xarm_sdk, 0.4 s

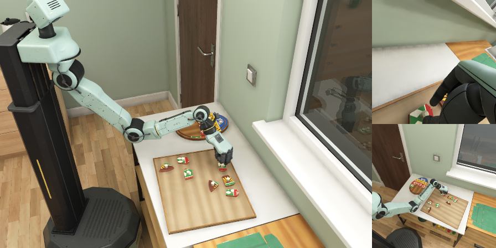R 777 -24 810, 0 0 -100, 78 -63 0, 10, tips 19 36 148, 21 77 150, 8 53 89, -13 49 79. Base. Camera 762 -1345 2025, -10 79 -60, 99 11 -2
arm.set_servo_cartesian([777.0, -24.5, 810.1, 179.9, -0.2, 50.9])
arm.set_gripper_position(73)
arm.move_thumb(19.2, 35.7, 148.3)
arm.move_index(20.5, 76.8, 150.3)
arm.move_middle(8.4, 52.6, 89.3)
arm.move_ring(-13.4, 48.6, 79.2)
base.move(0.0, 0.0, 0.0)

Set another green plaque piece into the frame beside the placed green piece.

arm.set_servo_cartesian([777.2, -24.5, 802.6, 179.9, -0.2, 50.9])
arm.set_gripper_position(68)
arm.move_thumb(19.2, 35.5, 148.4)
arm.move_index(20.4, 75.7, 150.3)
arm.move_middle(8.3, 52.7, 89.5)
arm.move_ring(-13.3, 48.7, 79.0)
